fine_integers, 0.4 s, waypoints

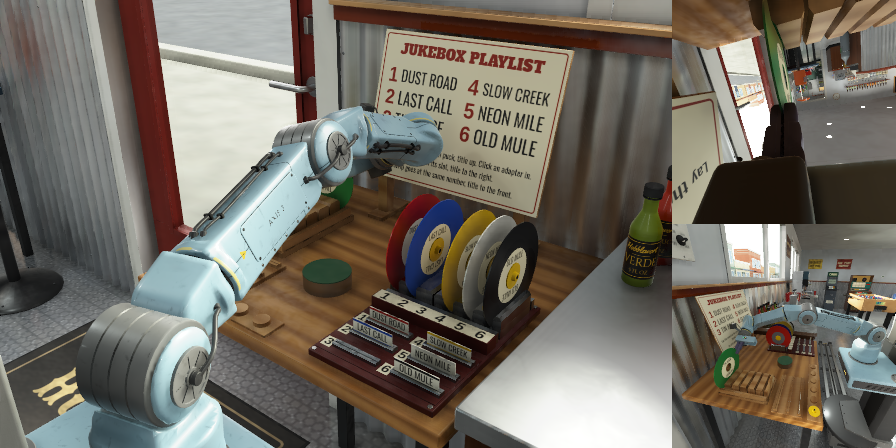R 759 299 138, 0 89 -46, -100 0 0, 1. Base. Camera -249 -561 647, 67 60 -44, 65 -76 -3
75913,29892,13755,-15492,15590,9428,86,0,0,0

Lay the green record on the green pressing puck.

75764,29671,19004,-15504,15587,9428,0,-1,-13,0
